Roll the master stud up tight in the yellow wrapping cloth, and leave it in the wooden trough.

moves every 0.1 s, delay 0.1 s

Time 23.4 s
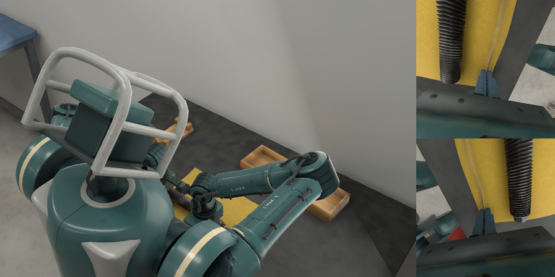C540 R500762450500600500566500575001e557669420 L466762478500600500434500425002e399704513

hold
R501496502 L502496501
R503491506 L505490504
R507482510 L509482509
R511476514 L513476513
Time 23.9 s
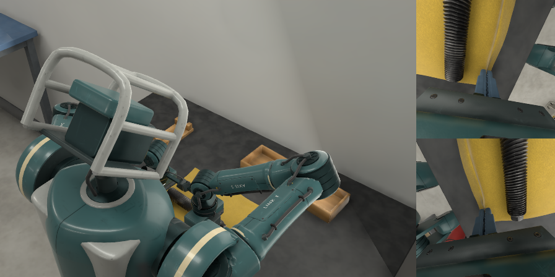C540 R501758452500600500566500575001e558667419 L468758480500600500434499425002e401702514

R516476519 L516476517
R519482521 L519481521
R519490522 L519490522
R518497520500500499500 L518497520
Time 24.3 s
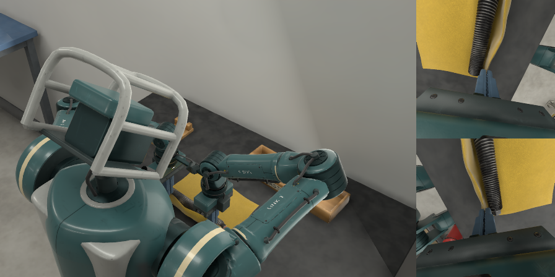C540 R508750460499600500566500575001e560664416 L475750488499600499434499425002e405698516

R515502516 L515502516
R512504513 L512504513
R508504509 L508505510
R505504506 L505504506
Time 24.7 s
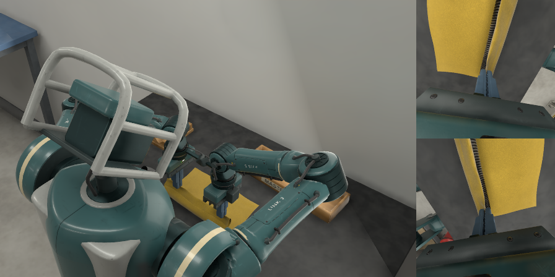C540 R513751466500600500566500575001e560666416 L480751494499600500434499425002e408699516

R503502504 L503502503
hold
R500500500
hold
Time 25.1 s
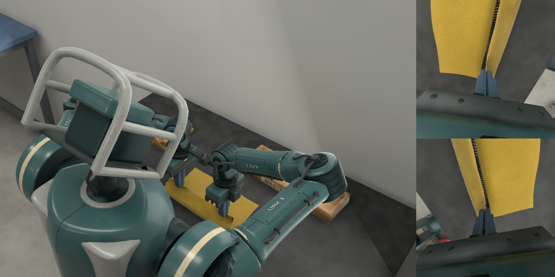C540 R514751467500600500566500575001e560666417 L481751495500600500434500425002e409699516

hold
hold
hold
R502499502500500500518 L502499503500500500518
R504498505 L504498505
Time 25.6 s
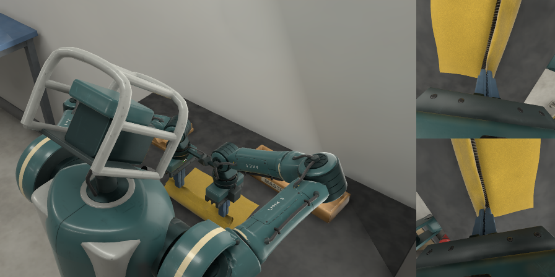C540 R514751467500600500566500575006e560666416 L481751495500600500434500425003e409699516

R504495504 L504495504
R501494501 L501493501
R495495493e499491498 L494495494
R490498487e499491498 L488498488
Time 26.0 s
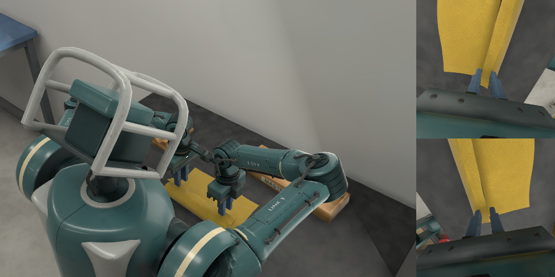C540 R514749467500600500566500575019e560664416 L482749495500600500434500425020e409698516

R487501485e500496499 L485502485
R488505486 L487505486
R492508490 L491508491
R496509494 L495509495
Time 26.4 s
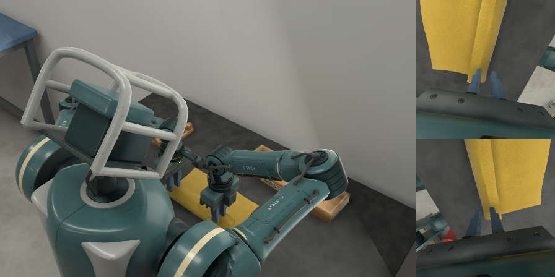C540 R510751462500600500566500575019e560664416 L476751490500600500434500425020e405699515

R498509497 L498509497
R499508499 L499508499
hold
hold
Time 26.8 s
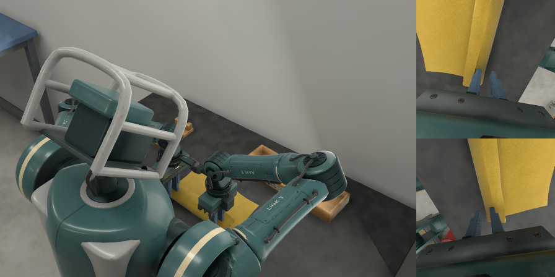C540 R509753461500600500566499575019e559665417 L476753489500600500434500425020e405700515

hold
hold
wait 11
R503503502 L502503503
R505503505 L504503506
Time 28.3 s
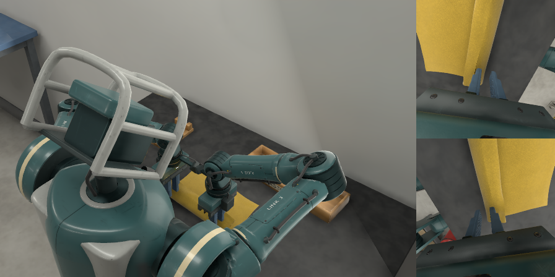C540 R510753461501600501566499575019e560665417 L476753490500600500434500425019e405700515

R509503510 L508504510
R513504514 L512504514
R516504517 L515505517
R518505519 L517506520e513498501
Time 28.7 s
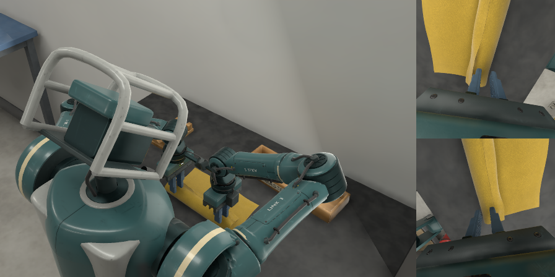C540 R514753467501600500566499575019e560667417 L481753495500600500434500425020e408700515

R519504520 L518505521
R519502520 L517504520
R518501520 L516502519
R515503517 L514503517
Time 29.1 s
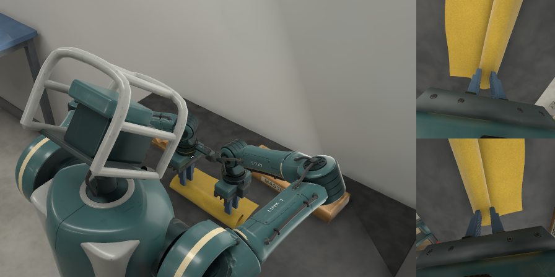C540 R521753474500600500566500575020e560669417 L487754502500600499434499425020e412699516

R511504512 L510505513
R507505508 L507505509
R504505504 L503502505
L499498501
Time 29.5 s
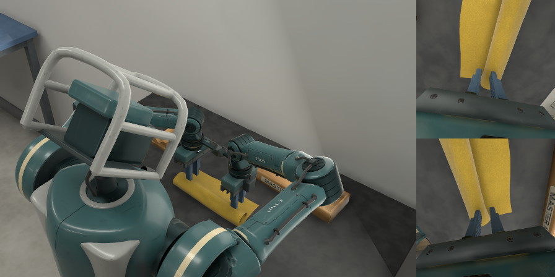C540 R525753478500600500566500575020e559670418 L491753507500600499434499425020e416699516

L492495492
L486495484
L483498481
L484502483
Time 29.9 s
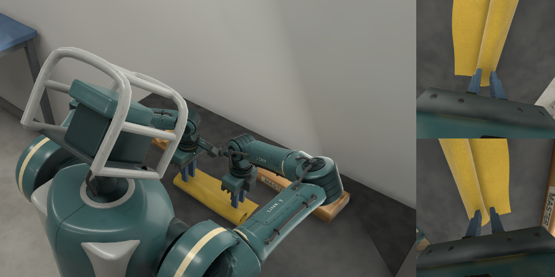C540 R525753479500600500566500575019e559670418 L486752501500600500434500425020e412699516

L490506489
R500504499 L496509495
R500500499 L499507498
R498497498
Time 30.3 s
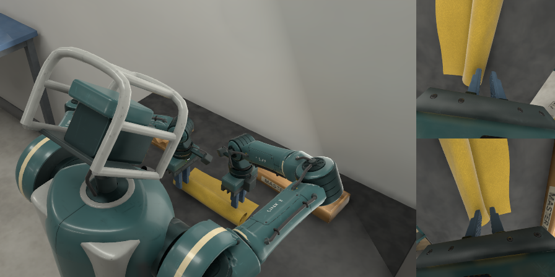C540 R525753478500600500566501575019e559670418 L483754498500600500434500425019e410700515

R492494492 L500501501
R486494484
R483497481e501490496
R484502482e500493498
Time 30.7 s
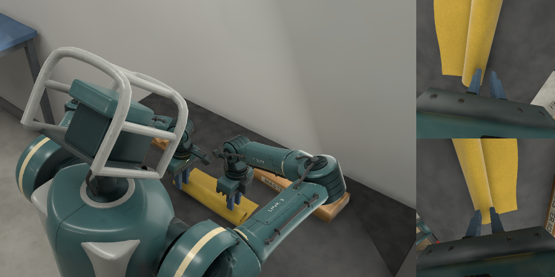C540 R520751473500600500566500575019e560667417 L483754498500600500434500425019e410700515

R489506489e500499500
R496509495e500503501
R499508498
hold
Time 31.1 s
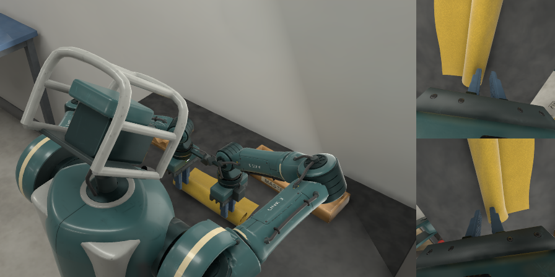C540 R517754469500600500566500575019e560667417 L483754498500600500434500425020e410700515

hold
hold
R503502503 L503502502
R505502506 L505502505
R509502511 L509502510
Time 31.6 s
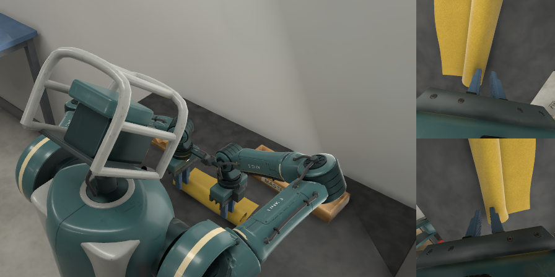C540 R517753470500600500566500575019e560667417 L484754498500600500434500425019e410700515

R513503515 L513503515
R517506518 L516506518
R518507520 L517508520e515498500
R518506520 L517507520
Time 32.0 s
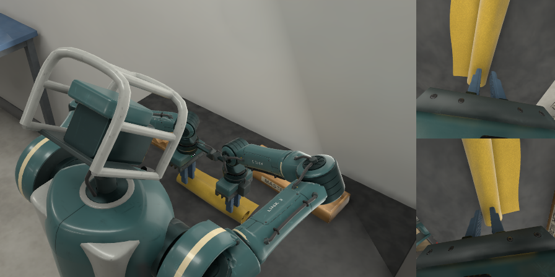C540 R523753476501600501566499575019e559669418 L489753505501600500434501425020e415699516

R518505520 L517506520
R516503519 L515505518
R515502517 L514503516
R511504513 L510505513
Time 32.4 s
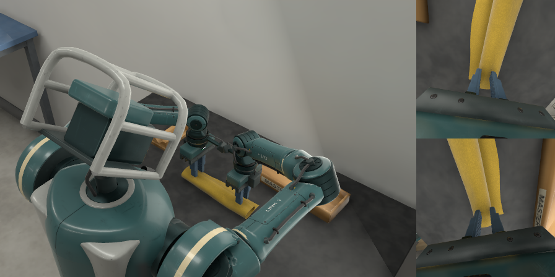C540 R530753484500600500566500575020e558672420 L496753512500600500434500425020e422698515

R507505508 L506505508
R503504504 L502502503
L499499500
L493496492
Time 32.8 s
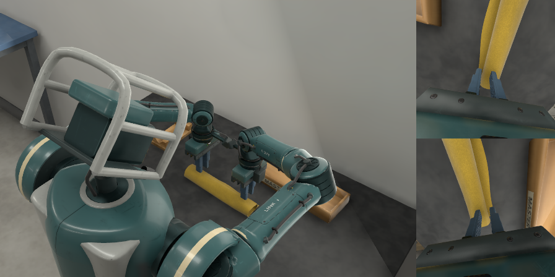C540 R533753487500600499566501575019e557673421 L499753515500600500434500425020e423698515

L487495485
L484498482
L485502483
L490506489
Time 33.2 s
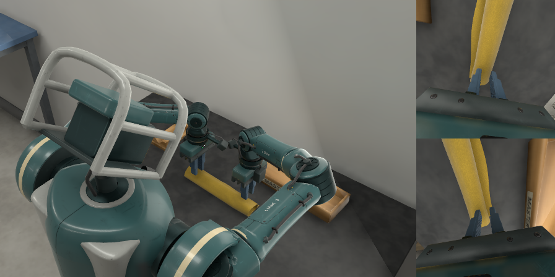C540 R533753487500600500566500575019e557673421 L493752509500600500434500425020e417699516

L495509495
R499501500 L499508499
R498497498
R492495492
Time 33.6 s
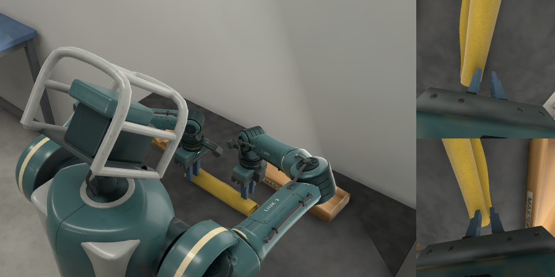C540 R532753487500600499566500575019e557673421 L491755507500600500434500425020e416700516

R487494485 L500500500
R484497482
R485501483
R490507489
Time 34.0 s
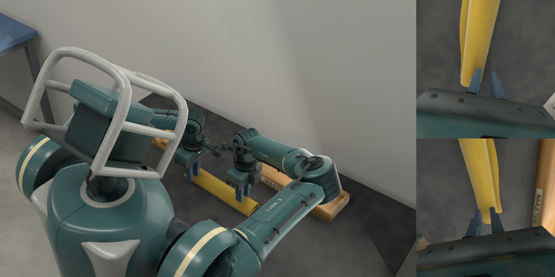C540 R527751481500600500566500575019e559670418 L491755507500600500434500425020e416700516

R496510495
hold
R499503500
R500502500
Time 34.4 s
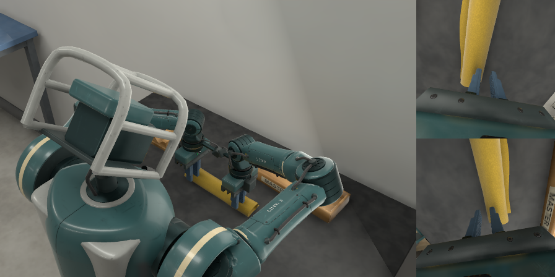C540 R525754479500600500566500575019e559671418 L491755507500600500434500425020e416700516

hold
hold
R503501502 L502501502
R505502505 L505501505
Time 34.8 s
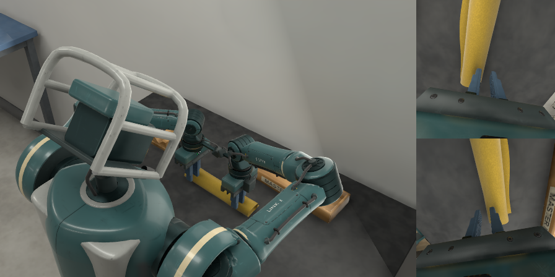C540 R525754479500600500566500575019e559671418 L491755507500600500434500425020e417700515

R509502510e497500503 L509501510
R513503514 L512502515
R517505518 L516505519
R518507520 L518508521
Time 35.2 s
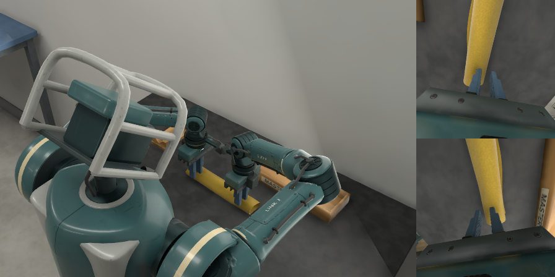C540 R529753483500600501566499575019e558672420 L495753511500600500434500425019e421699515

R518506520 L518509521
R518506520 L517508520
R517506519 L515508519e518498497
R514504516 L512507516e516498497
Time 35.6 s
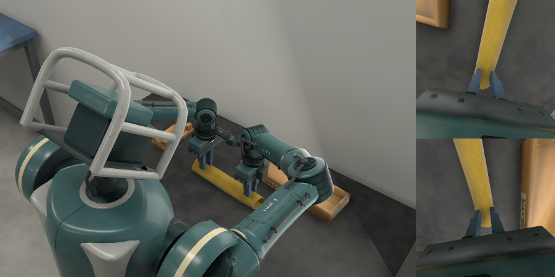C540 R537753492500600500566500575020e555675424 L503754520500600500434500425020e429698514

R511506512 L510506512e512497498
R507506508 L507506509e507501498
R504506504 L503503504e503501499
L498500500
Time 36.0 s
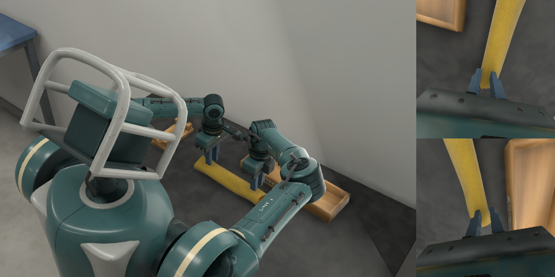C540 R541753496500600500566500575019e553677426 L507753524500600499434500425020e432697514

L492499492
L488500487
L491504490
L496508496
